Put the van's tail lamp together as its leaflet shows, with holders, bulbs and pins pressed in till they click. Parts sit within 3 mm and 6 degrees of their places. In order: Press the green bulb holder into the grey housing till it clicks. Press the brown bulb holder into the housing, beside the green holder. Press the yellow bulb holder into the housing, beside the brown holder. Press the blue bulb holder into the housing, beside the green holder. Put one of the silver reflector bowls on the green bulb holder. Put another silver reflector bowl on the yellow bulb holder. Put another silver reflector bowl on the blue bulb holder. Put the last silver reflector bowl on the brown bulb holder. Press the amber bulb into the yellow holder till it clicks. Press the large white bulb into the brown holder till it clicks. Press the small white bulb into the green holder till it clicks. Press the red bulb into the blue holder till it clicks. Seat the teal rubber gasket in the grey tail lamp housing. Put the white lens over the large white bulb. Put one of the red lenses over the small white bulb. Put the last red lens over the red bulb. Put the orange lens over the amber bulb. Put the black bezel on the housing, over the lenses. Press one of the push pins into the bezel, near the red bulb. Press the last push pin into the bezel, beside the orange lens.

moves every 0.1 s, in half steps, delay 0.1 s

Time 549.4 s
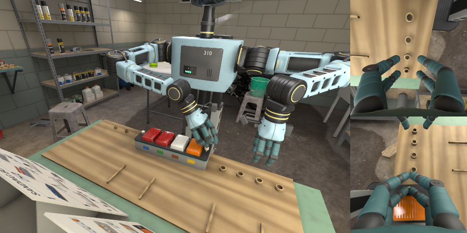C528 R537589374557579477462500407000t518495631i519508631m481507631r481493631e443533428 L574586353500600500538500593034t519525631i519475631m481475631r481525631e641520389

R501520502
R499524503
R499526503
R500522504t500503499i500495498
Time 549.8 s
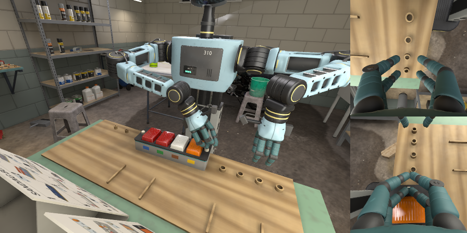C528 R537591373557579476462499407000t518496631i519508631m481506630r481493631e443534428 L574586353500600500538500593034t519525631i519475631m481475631r481525631e641520389

R500518504m500497499r500504498
hold
hold
R500496504i500496498
R498474505t500496500i500502499m500504501r500498500
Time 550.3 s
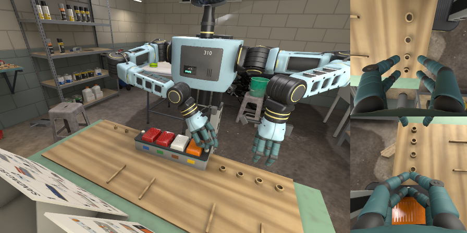C528 R538591373557579476462499407000t518496631i519508631m481505629r481492631e443534428 L574586353500600500538500593034t519525631i519475631m481475631r481525631e641520389

R494440507t500484501i500513500m500515502r500487501
R485408511t500482500i500519500m500521501r500480501
R462404522t500481499i500518500m500519500r500482500
R437414535i500511500m500511500
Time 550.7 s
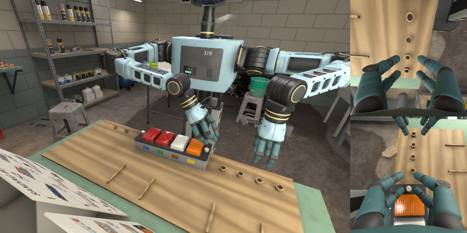C528 R536581374557579477462500407025t518480632i519521631m481520631r481479632e442530428 L574586353500600500538500593034t519525631i519475631m481475631r481525631e641520389

R412434544t500494500m500505500e428468563
R398450551i500501500
R394458552
R394462552
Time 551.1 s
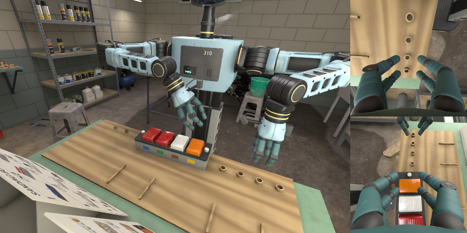C528 R522570381557579476462499408041t518472631i519528631m481528631r481472631e431525438 L574586353500600500538500593034t519525631i519475631m481475631r481525631e641520389

R403466548
R414472543
R432478534
R450484526
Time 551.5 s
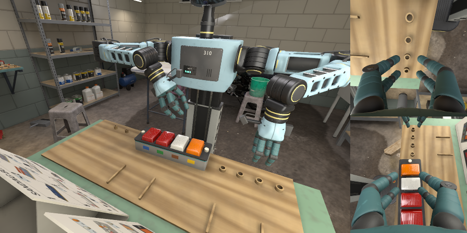C528 R506565388557579476462499408041t518472631i519528631m481528631r481472631e420524453 L574585353500600500538500593034t519525631i519475631m481475631r481525631e641520389

R472490516
hold
hold
R499500503
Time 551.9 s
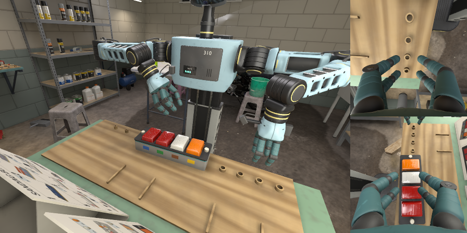C528 R501563391557579477462500407041t518472631i519528631m481528631r481472631e418524459 L574586353500600500538500593034t519525631i519475631m481475631r481525631e641520389

hold
hold
hold
hold
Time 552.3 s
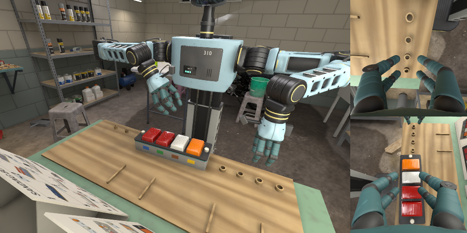C528 R501563391557579477462500407041t518472631i519528631m481528631r481472631e418524459 L574586353500600500538500593034t519525631i519475631m481475631r481525631e641520389

hold
hold
hold
hold
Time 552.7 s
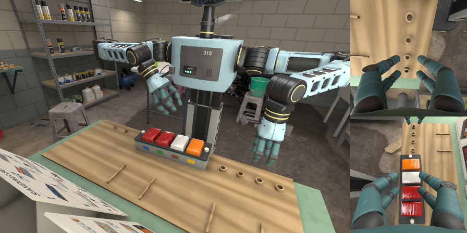C528 R501563391557579477462500407041t518472631i519528631m481528631r481472631e418524459 L574586353500600500538500593034t519525631i519475631m481475631r481525631e641520389

done
